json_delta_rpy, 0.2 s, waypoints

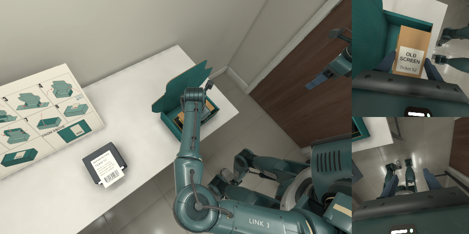R 296 -191 319, 0 -1 -100, -1 -100 1, 66. L 507 139 119, 1 -38 -93, -100 0 -1, 75. Base. Camera 375 471 750, 24 -34 -91, -63 -77 13

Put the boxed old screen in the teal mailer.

{"right": {"position": {"x": 0.0, "y": -0.2, "z": -0.2}}, "left": {"position": {"x": 13.5, "y": 3.2, "z": -17.0}, "grip": 0.65}}
